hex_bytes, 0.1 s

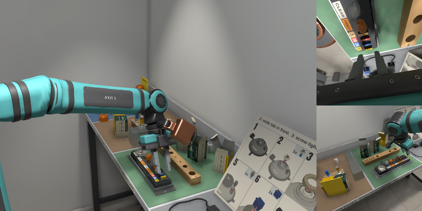R 26 563 873, 19 90 -39, 90 0 43, 26. Camera 636, 1 36 93, 100 -2 0

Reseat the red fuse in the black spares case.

8638048158097ED7FBC29
